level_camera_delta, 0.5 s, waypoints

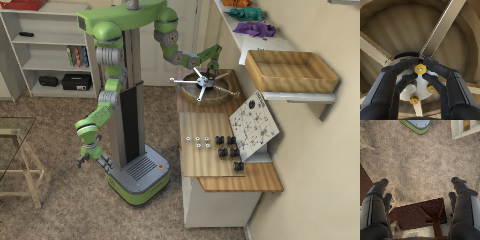R -342 1002 785, 0 100 0, 98 0 -20, 126, tips 18 -74 147, 18 74 147, -18 74 147, -18 -74 147. L 338 1100 1836, 0 100 0, 91 0 -42, 9, tips 18 13 147, 18 -12 146, -18 -12 147, -18 13 146. Base. Camera 1978, 5 65 76, 100 -7 0

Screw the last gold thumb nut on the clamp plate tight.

R500500500500500500500 L500500500500368500499t500499500i500500500m500500500r500499500 B500500500
